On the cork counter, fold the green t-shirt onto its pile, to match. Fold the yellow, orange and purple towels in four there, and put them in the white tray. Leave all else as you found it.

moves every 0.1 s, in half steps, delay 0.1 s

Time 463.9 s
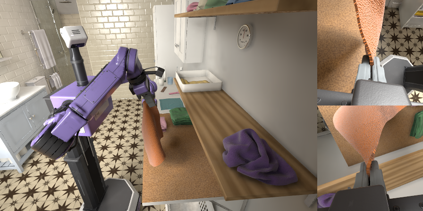C528 R490579401532591525497474597007e417577345 L478640469496577436400502509006e451600583

R495530488507540510500 L501482531519494497500
R496530487507542510500 L500480530519494497500
R496530487507542510500e490510492 L500478530517494495500
R496530487507542510500 L500476527519494494500
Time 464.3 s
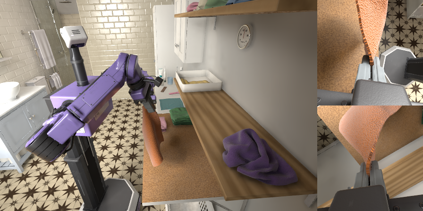C528 R490585399532592521523471593007e415578344 L478636475500584445400504506006e450596584

R496532487505540512500 L501476528517494495500
R496530487505540512500 L501476526519494497500
R496530487505540512500 L501474526519494497500
R496530487507542510500 L502472523520494495500
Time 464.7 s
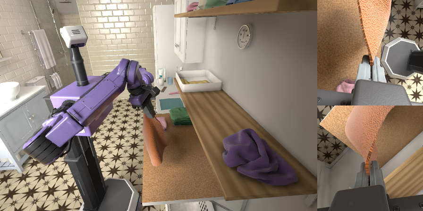C528 R489590397530594517544470585007e414579343 L479633479504588453400506503006e449593584

R496530487507542510500 L503472521519494494500
R496530487507540510500 L502470520517494495500
R496530487507540510500 L502470517517494495500
R496530487505540509500 L502468517519494497500
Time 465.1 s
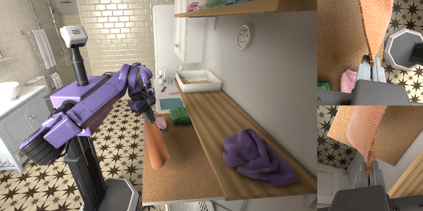C528 R489595394528595513566471569007e412579342 L479628483508593464400509500006e450588582

R496530487504542510500 L502468514520494495500
R496530487505542512500 L502466514520494495500
R496530487507542510500 L504464513517492495500
R496530487507540510500e497508497 L504462510517492495500
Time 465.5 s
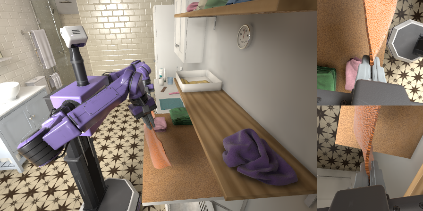C528 R488601392525596509583474549007e411579342 L479622486512596476401512498006e452582579

R495530488507540510500e497510497 L502462509517494495500
R495530488507540510500e499506499 L504462507520494495500
R496530487507540510500e499506499 L504462504519494497500
R498526489505536509500 L504466502516494497500
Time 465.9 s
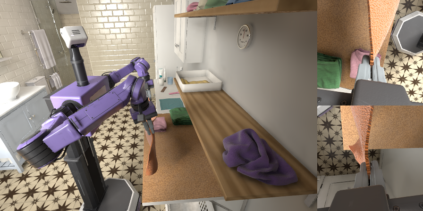C528 R487607390520598507595478523007e410580341 L480614488516598488401515495006e453574574

R498520491504528507500 L501474501513496496500
R499512496501516504500 L501484501
hold
hold
